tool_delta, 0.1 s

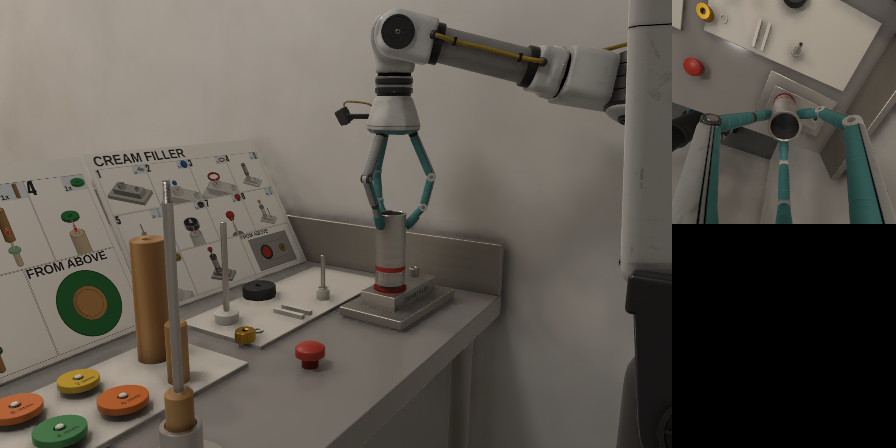R 91 209 973, 0 100 0, 65 0 76, 43, tips 0 -27 198, 24 15 199, -24 14 199. Base. Camera 371, 0 22 98, 100 0 0

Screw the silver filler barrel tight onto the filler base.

R501500499499501557485t500505499i493496498m507496498 B500500500
